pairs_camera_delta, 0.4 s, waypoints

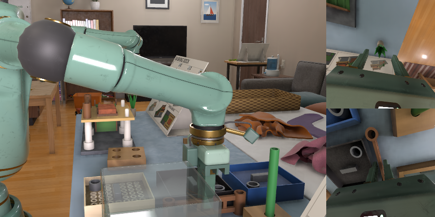R 84 180 675, 0 98 21, 23 21 -95, 17. L -135 -86 1490, -1 98 22, -19 -22 96, 66. Base. Camera 360, 0 -98 -21

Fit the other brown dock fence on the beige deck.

R: position x=-1 y=+8 z=+2 rotation rx=+0.0 ry=+0.1 rz=-0.1 | L: position x=+0 y=+0 z=+0 | base forward=+0 left=+0 turn_left=+0.0
